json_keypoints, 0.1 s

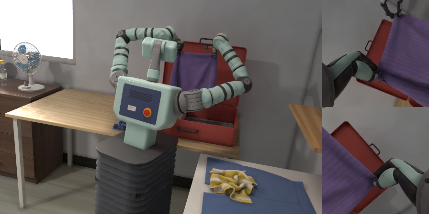R 564 -138 508, 46 20 -86, 79 35 50, 0, tips 11 36 102, 14 50 104, 3 49 104. L 476 68 508, 46 20 -87, -88 23 -41, 0, tips 14 -38 102, 14 -50 105, 4 -46 103. Base. Camera -1222 -792 748, 83 47 -31, 51 -85 8
{"right": {"points": [508.3, -161.5, 611.6, 555.7, -141.2, 502.8, 571.8, -133.9, 513.0], "thumb": [11.1, 36.1, 102.3], "index": [13.8, 49.5, 104.3], "middle": [3.2, 48.7, 104.5]}, "left": {"points": [421.2, 44.2, 611.6, 467.4, 70.5, 503.5, 485.1, 65.8, 511.8], "thumb": [14.0, -37.7, 101.6], "index": [13.8, -49.8, 104.8], "middle": [3.7, -45.8, 103.4]}, "base": [0.0, 0.0, 0.000]}

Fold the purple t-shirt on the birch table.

{"right": {"points": [506.3, -164.7, 612.3, 554.2, -144.1, 503.7, 569.9, -137.0, 513.8], "thumb": [16.0, 57.3, 91.0], "index": [16.3, 31.9, 96.5], "middle": [3.8, 40.6, 100.5]}, "left": {"points": [419.0, 41.4, 612.5, 465.4, 67.9, 504.6, 483.0, 63.2, 512.9], "thumb": [15.8, -56.9, 91.2], "index": [16.8, -30.8, 96.4], "middle": [4.1, -40.6, 100.6]}}
